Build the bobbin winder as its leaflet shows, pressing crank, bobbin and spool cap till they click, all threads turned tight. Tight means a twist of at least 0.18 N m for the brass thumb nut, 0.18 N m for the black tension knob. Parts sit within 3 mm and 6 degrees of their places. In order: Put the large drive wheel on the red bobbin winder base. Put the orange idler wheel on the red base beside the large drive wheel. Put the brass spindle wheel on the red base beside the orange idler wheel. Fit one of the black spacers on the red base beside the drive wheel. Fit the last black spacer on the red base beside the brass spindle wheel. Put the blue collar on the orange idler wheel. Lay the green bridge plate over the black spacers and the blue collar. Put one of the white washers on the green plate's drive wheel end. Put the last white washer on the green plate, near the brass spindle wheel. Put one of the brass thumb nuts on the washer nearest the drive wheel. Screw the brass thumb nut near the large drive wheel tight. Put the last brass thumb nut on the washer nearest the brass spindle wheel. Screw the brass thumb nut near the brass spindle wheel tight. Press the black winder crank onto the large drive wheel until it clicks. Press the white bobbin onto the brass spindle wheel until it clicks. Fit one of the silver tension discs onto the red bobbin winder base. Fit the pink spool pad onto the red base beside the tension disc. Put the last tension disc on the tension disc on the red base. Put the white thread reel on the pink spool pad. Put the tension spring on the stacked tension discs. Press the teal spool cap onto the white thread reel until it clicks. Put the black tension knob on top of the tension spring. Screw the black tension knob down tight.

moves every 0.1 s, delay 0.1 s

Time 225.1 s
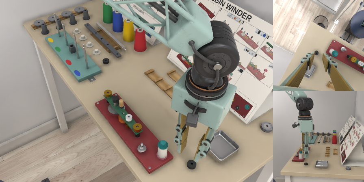C545 R539672367498600500421499562038e442522373

R504520499
R501507500
hold
hold
R500510499
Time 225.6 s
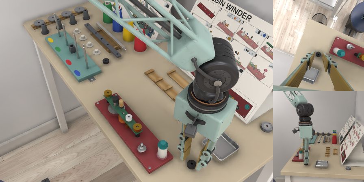C545 R541680366500600500425500566038e445526372

R500517499
R500516499
R499506500500500500478
hold
hold
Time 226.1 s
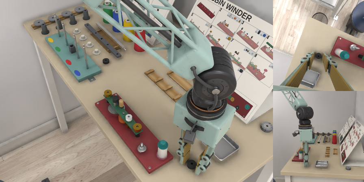C545 R541685366500600500425500566038e447529372

hold
hold
hold
R500497500
R500482500
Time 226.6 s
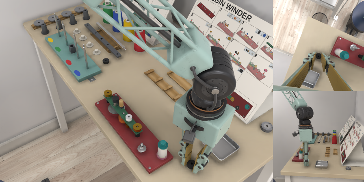C545 R541685366500600500425500566025e447529372

R498467500500499500500
R493461502500493500500
R489468503500485501500
R490479503500475501500
R493489502500466501500
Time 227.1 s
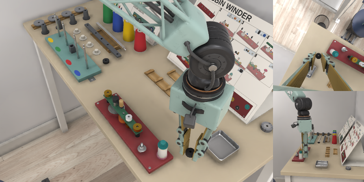C545 R538670367501600500415501553025e440520373

R494495502500463501500
R493495502500462501500
R492495502500462501500
R493495502500462501500
R493495503500462500500
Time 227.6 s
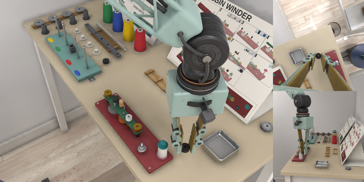C545 R534666368500600500401500486025e437516373

R492495503500462500500
R491496503500462500500
R491497503500462501500
R490497503500462501500
R490497503500462501500
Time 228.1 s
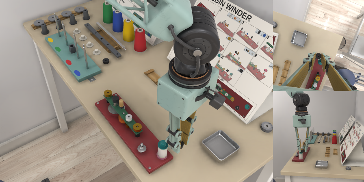C545 R530664369500600500430500429025e433512374

R490496503500462500500
R491496503500462500500
R490497503500462500500
R490497503500462501500
R490497503500462501500
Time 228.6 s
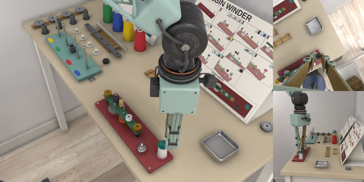C545 R525663371500600500494500400025e429508375

R491496503500462501500
R491496503500462500500
R490497503500462500500
R490498503500462501500
R490497503500462501500
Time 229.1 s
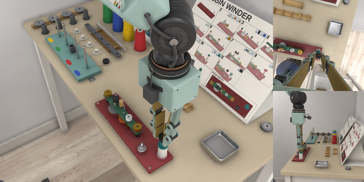C545 R519661373500600500567500426025e425505376

R490496503500462501500
R490497503500462500500
R491498503501462500500
R491498502501462501500
R492498502500462501500
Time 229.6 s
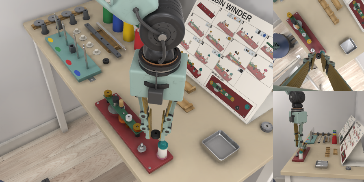C545 R514659374500600500599500489025e422501377

R493499502500462500500
R493500502500462500500
R493501502500462500500
R493502502500462500500
R493503502500463500500
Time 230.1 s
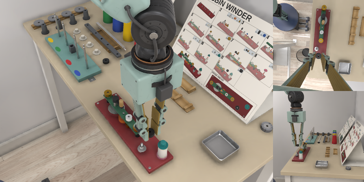C545 R510659375500600500586500551025e419499378

R491506503500466500500
R490512504500471501500
R491522503500483500500
R494528502500494500500
R497521501
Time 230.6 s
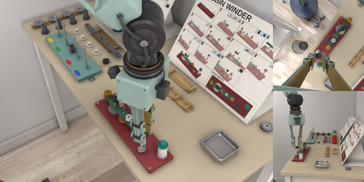C545 R505667377500600500545500589025e419499379

hold
hold
hold
R499502500
R499505500
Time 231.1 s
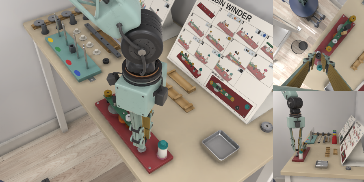C545 R505670377500600500545500589025e422501379

R500510500
R500513500500499500500
R500510500
hold
hold
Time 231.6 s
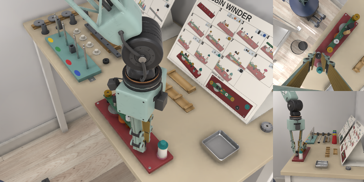C545 R505674377500600500544500590025e424503379

R500501500500517500500
R500501500500535500500
R500501500500542500500
R500501500500542500500
R500501500500542500500
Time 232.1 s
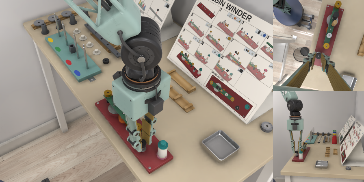C545 R505674377500600500576500565025e424503379

R500501500500541500500
R500501500501541500500
R500501500501542500500
R500501500500542500500
R500501500500542501500
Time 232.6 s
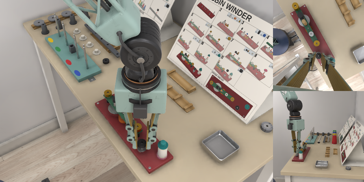C545 R505674377501600500599499486025e424503378

R500501500500542501500
R500501500501542500500
R499501500500541500500
R500501500500541500500
R499501500500541500500
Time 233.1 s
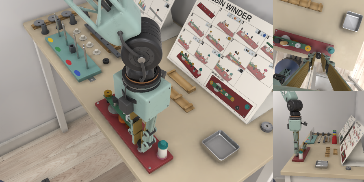C545 R505674377500600500561500420025e424503379

R499501500500542500500
R499501500500541500500
R500501500500541501500
R500500500501541500500
R499500500500542500500
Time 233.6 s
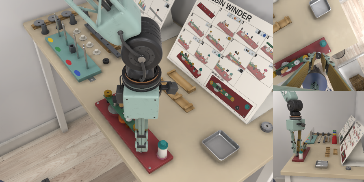C545 R505674377500600500488500401025e424503379

R499500500500542500500
R500500500501541500500
R500500500501541500500
R500500500500542500500
R500500500500541500500
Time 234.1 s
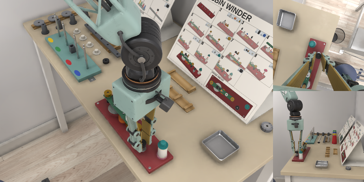C545 R505674377500600500427500432025e424503379

R500500500501540500500
R500500500501540500500
R500500500500541500500
R500500500500541500500
R500500500500541500500
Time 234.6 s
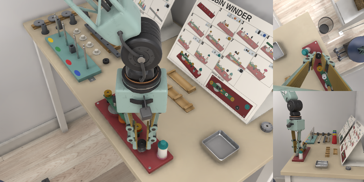C545 R505674377500600500400500503025e424503379

R500500500501541500500
R500500500501541500500
R500500500500541500500
R500500500500541500500
R500500500500541501500
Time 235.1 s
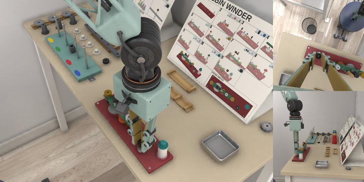C545 R505674377500600500430500572025e424503379

R500500500501540500500
R500500500501530500500
hold
R500500500500503500500
hold
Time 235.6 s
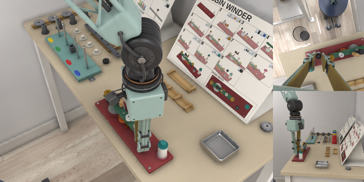C545 R505674377500600500481500598025e424503379

hold
R500500500500500500510
R500500500500500500509
hold
hold
hold
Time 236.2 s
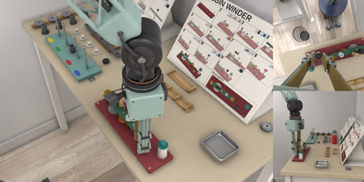C545 R505674377500600500482500598034e424503379

R500500500500489500500
R500500500500473500500
R500500500500462500500
R500500500500458500500
R500500500500458500500
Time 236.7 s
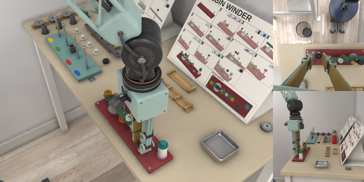C545 R505674377500600500450500587034e424503379

R500500500500459500500
R500500500500459500500
R500500500500459500500
R500500500500458500500
R500500500500458500500
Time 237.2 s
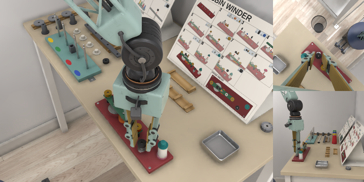C545 R505674377500600500403500526034e424504379

R500500500500459500500
R500500500500459500500
R500500500500459500500
R500500500500459500500
R500500500500458500500
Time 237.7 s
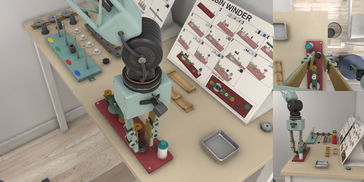C545 R505674377500600500413500450034e424504379

R500500500500458500500
R500500500500459500500
R500500500500459500500
R500500500500459500500
R500500500500458500500
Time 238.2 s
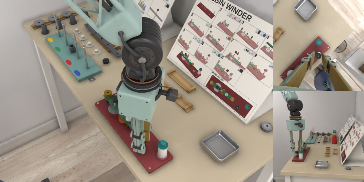C545 R505674377500600500474500404034e424504379

R500500500500459500500
R500500500500459500500
R500500500500459500500
R500500500500459500500
R500500500500458500500
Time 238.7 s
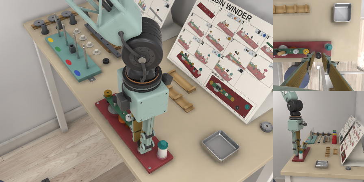C545 R505674377500600500549500413034e424504379

R500500500500458500500
R500500500500459500500
R500500500500459500500
R500500500500458500500
R500500500500459500500
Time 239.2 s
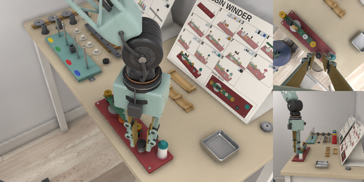C545 R505674377500600500594500466034e424504379

R500500500500459500500
R500500500500459500500
R500500500500463500500
R500500500500478500500
R500500500500493500500
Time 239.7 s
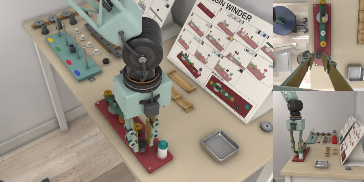C545 R505674377500600500588500547034e424504379

hold
R500500500500501500480
hold
hold
hold
hold
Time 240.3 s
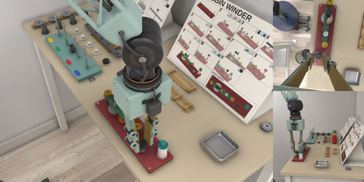C545 R505674377500600500585500552034e424504379

hold
hold
hold
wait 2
R500500500500516500500
R499500500500533500500
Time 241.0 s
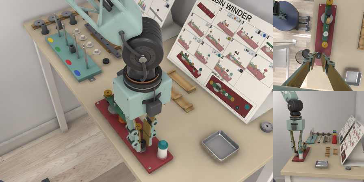C545 R505674377500600500586500550025e424504379

R500500500500540499500
R500500500500540500500
R500500500501540500500
R500500500501540500500
R500500500500540500500
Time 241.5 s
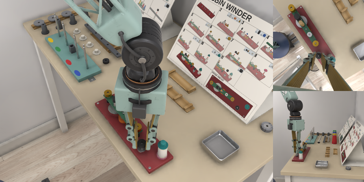C545 R505675377500600500599500486025e424504379

R500500500499539500500
R500500500500539500500
R500500500501540500500
R500500500500540500500
R500500500500540500500
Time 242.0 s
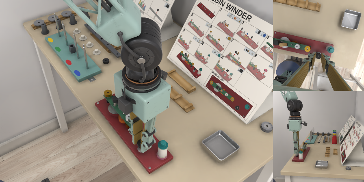C545 R505675377500600500562500422025e424503378

R500500500500540500500
R500500500500540500500
R500500500500540500500
R500500500500540500500
R500500500500539500500
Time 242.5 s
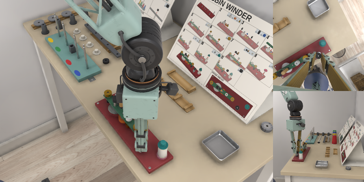C545 R505675377500600500484500401025e424504379

R500500500500539500500
R500500500500540500500
R500500500500540500500
R500500500500540500500
R500499500500540500500
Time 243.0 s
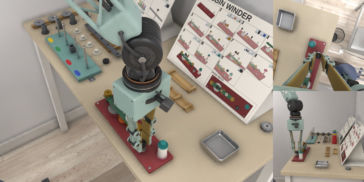C545 R505675377500600500421500439025e424504379

R500499500500540500500
R500499500500540500500
R500499500500540500500
R500499500500540500500
R500499500500540500500
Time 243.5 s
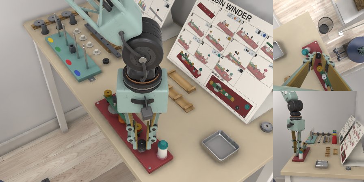C545 R505675377500600500400500509025e424504379

R500499500500540500500
R499499500500539500500
R499499500500540500500
R499499500500540500500
R500499500500540500500
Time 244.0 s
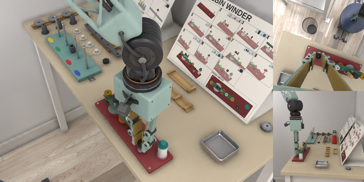C545 R505675377500600500434500575025e424504379

R500499500500540500500
R500499500500535500500
R500499500500519500500
R500499500500506500500
hold
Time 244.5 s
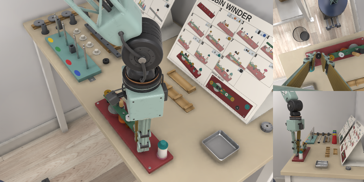C545 R505675377500600500483500599024e424504379

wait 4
R499498500
hold
hold
R500498500500500500510
hold
hold
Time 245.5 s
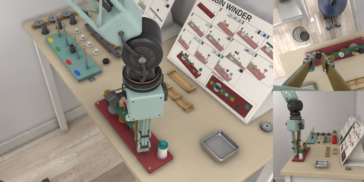C545 R505674377500600500483500599031e424504379

hold
R499501500500495500500
R499501500500479500500
R500500500500465500500
R501500500500459500500
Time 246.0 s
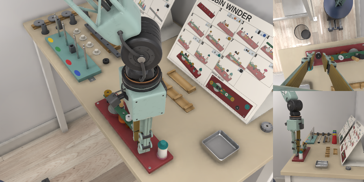C545 R504674377500600500463500593034e424503379

R500500500500458500500
R500500500500458500500
R500500500500458500500
R500500500500459500500
R500500500500459500500
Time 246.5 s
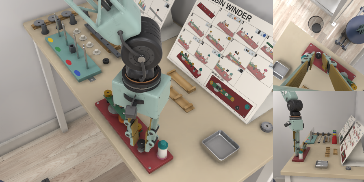C545 R505674377500600500408500540034e424503379

R500500500500459500500
R500500500500459500500
R500500500500458500500
R500500500500458500500
R500500500500459500500
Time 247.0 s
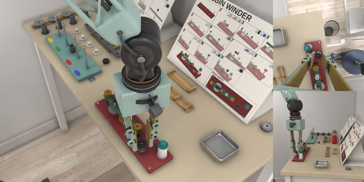C545 R505674377500600500404500471034e424503379

R500500500500459500500
R500500500500459500500
R500500500500459500500
R500500500500458500500
R500500499500458500500
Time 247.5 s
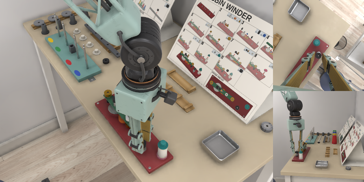C545 R505674377500600500460500408034e424503379

R500500499500459500500
R500500500500459500500
R500500500499459500500
R500500500499459500500
R500500500500459500500
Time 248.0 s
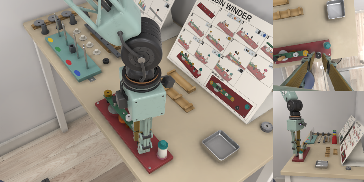C545 R505674377500600500536500407034e424503379

R500500500500459500500
R500500500500458500500
R500500501500459500500
R500500500500459500500
R500500500500459500500
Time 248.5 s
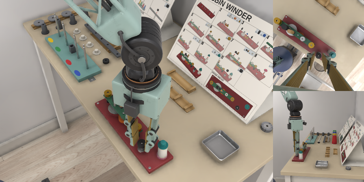C545 R505674377500600500591500459034e424503379

R500500500500459500500
R500500500500458500500
R500500500500458500500
R500500500500459500500
R500500500500459500500
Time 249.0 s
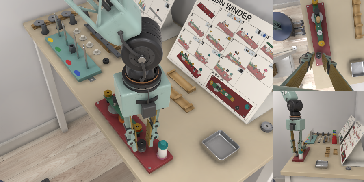C545 R505674377500600500596500528034e424503379

R500500500500459500500
R500500500500464500500
R500500500500479500500
hold
hold
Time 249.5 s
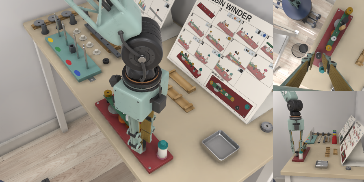C545 R505674377500600500559500581034e424503379

R500500500500501500480
hold
hold
hold
hold
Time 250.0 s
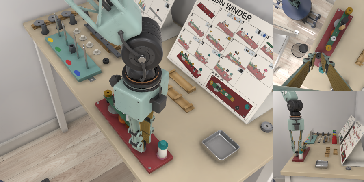C545 R505674377500600500559500581024e424503379

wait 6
R499500499
hold
hold
R499500500500517500500
R499500500500534500500
R499500499500541500500
R499500499500542500500
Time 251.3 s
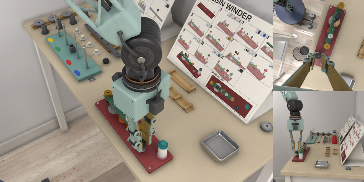C545 R505674377500600500577500564024e424503379

R499500499500542500500
R499500499500542500500
R499500499500542501500
R499500499500542501500
R499500499500542500500
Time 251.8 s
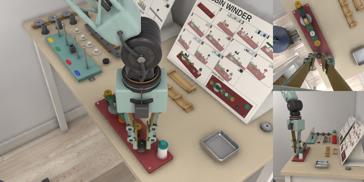C545 R505674377500600500600500491024e424503379

R499500499500542500500
R499500499500542500500
R499500499500542500500
R499500499500542501500
R499500499500542500500
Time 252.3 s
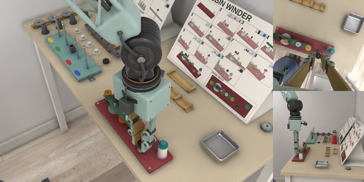C545 R505674377500600500570500429024e424503379

R499500499500542500500
R499500499500542500500
R499500499500542501500
R499500499501542501500
R499500499501542500500
